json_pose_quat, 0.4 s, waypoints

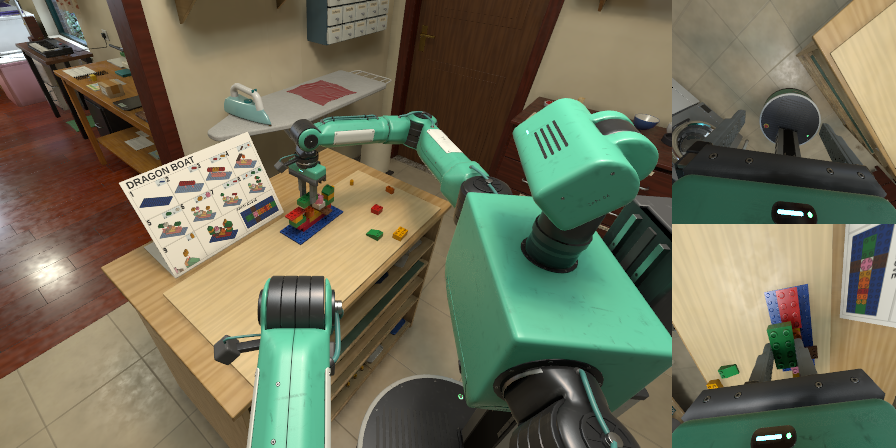R 511 -466 144, -1 0 -100, 84 -55 -1, 30. L 412 176 253, 0 0 -100, 10 -99 0, 110. Base. Camera 354 414 792, 6 -76 -65, -99 -10 3
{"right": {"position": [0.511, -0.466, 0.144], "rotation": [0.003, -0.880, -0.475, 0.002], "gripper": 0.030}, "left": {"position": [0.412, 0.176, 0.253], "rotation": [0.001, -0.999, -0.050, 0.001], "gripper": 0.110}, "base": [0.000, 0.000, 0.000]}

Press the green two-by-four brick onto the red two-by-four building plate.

{"right": {"position": [0.547, -0.440, 0.131], "rotation": [0.003, -0.880, -0.475, 0.001], "gripper": 0.021}, "left": {"rotation": [-0.001, -0.999, -0.047, 0.003]}, "base": [0.000, 0.000, 0.001]}
